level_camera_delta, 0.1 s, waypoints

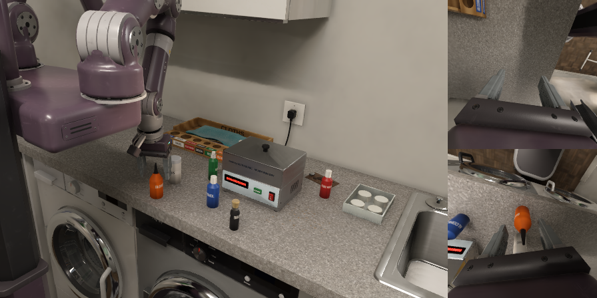R -173 498 954, 4 98 18, -99 1 16, 63. L -414 324 1300, 0 100 0, -58 0 -81, 70. Base. Camera 579, 2 40 92, 100 -5 0

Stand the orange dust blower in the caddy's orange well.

R501528503 L500500500500500500500 B501500500
